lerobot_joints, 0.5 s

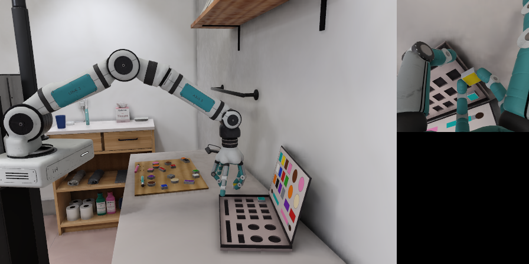R joints -17 55 69 0 56 10, 704 195 58, 0 1 -100, 99 11 0, 45, tips 0 -29 145, 103 -34 136, 20 24 147, -20 24 146, -103 -34 137. Torso joints 663. Base. Camera 717 -851 474, -12 97 -20, 99 12 -2
{"j1.pos": -16.7, "j2.pos": 54.9, "j3.pos": 68.5, "j4.pos": 0.5, "j5.pos": 56.4, "j6.pos": 10.3, "grip.pos": 28, "thumb_x.pos": 0.0, "thumb_y.pos": -29.3, "thumb_z.pos": 145.4, "index_x.pos": 103.4, "index_y.pos": -33.5, "index_z.pos": 136.5, "middle_x.pos": 19.5, "middle_y.pos": 24.1, "middle_z.pos": 146.5, "ring_x.pos": -19.6, "ring_y.pos": 24.2, "ring_z.pos": 146.5, "little_x.pos": -103.4, "little_y.pos": -33.8, "little_z.pos": 136.9, "t1.pos": 663.4, "forward.pos": 0.0, "left.pos": 0.0, "turn_left.pos": 0.0}

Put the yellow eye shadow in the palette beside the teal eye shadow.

{"j1.pos": -10.1, "j2.pos": 68.6, "j3.pos": 44.2, "j4.pos": 0.1, "j5.pos": 66.9, "j6.pos": 5.6, "grip.pos": 27, "thumb_x.pos": 0.0, "thumb_y.pos": -29.2, "thumb_z.pos": 145.4, "index_x.pos": 103.7, "index_y.pos": -34.0, "index_z.pos": 136.2, "middle_x.pos": 17.0, "middle_y.pos": 23.4, "middle_z.pos": 146.0, "ring_x.pos": -17.1, "ring_y.pos": 23.5, "ring_z.pos": 145.9, "little_x.pos": -103.3, "little_y.pos": -33.7, "little_z.pos": 137.0, "t1.pos": 663.5, "forward.pos": 0.0, "left.pos": 0.0, "turn_left.pos": 0.0}
